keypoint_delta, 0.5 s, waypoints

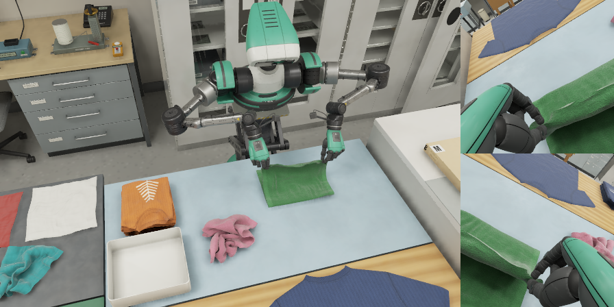R 141 1158 1069, 19 98 9, 18 5 -98, 0, tips 16 40 123, 16 55 124, 6 45 63, -10 43 56, -22 42 51. L 389 1160 1105, -21 98 1, -19 -5 98, 0, tips 16 -41 122, 18 -56 124, 7 -45 63, -10 -43 56, -22 -41 51. Base. Camera 2077, 0 71 70, 100 1 0

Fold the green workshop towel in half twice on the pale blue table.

R496537523498499512500501504t500515493i503483492m500500500r499500500l500500500 L495537522499499508499500508t501485494i501516493m500500501r500500500l500500500 B500500500
